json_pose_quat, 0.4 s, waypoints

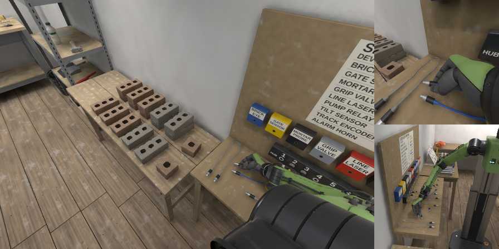R 338 -533 862, 48 33 -81, 55 -84 -1, 4, tips 16 32 125, 17 57 126, 7 45 63, -10 43 56. Base. Head -34 46. Camera 117 -46 1624, 58 -39 -72, -56 -83 0
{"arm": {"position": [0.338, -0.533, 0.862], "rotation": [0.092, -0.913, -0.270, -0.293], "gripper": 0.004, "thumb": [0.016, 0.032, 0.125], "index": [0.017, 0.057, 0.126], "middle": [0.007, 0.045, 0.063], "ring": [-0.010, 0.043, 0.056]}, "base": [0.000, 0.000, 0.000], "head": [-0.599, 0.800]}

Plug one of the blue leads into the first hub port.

{"arm": {"position": [0.336, -0.539, 0.864], "rotation": [0.090, -0.935, -0.205, -0.276], "gripper": 0.000, "thumb": [0.018, 0.050, 0.119], "index": [0.019, 0.040, 0.119]}, "base": [0.000, 0.000, 0.001], "head": [-0.595, 0.798]}
